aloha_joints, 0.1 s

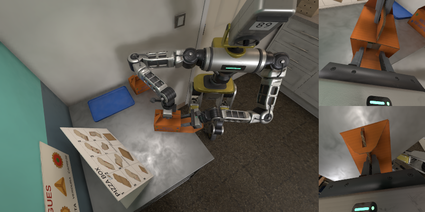R joints 62 86 -66 134 86 -88 136, 297 -322 946, 0 0 -100, -100 -2 0, 4. L joints 40 4 -76 99 -132 43 -8, 297 -238 894, 2 -87 -50, -100 -2 0, 45. Torso joints 420. Base. Camera 723 -297 1696, -55 -9 -83, -11 99 -4
[0.690, 0.065, -1.324, 1.730, -2.303, 0.757, -0.147, 0.40, 1.076, 1.509, -1.144, 2.332, 1.503, -1.543, 2.366, 0.03, 0.420, 0.000, 0.000, 0.000]

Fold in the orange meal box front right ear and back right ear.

[0.696, 0.024, -1.327, 1.692, -2.314, 0.763, -0.140, 0.73, 1.073, 1.506, -1.148, 2.332, 1.499, -1.540, 2.365, 0.05, 0.420, 0.000, 0.000, 0.000]
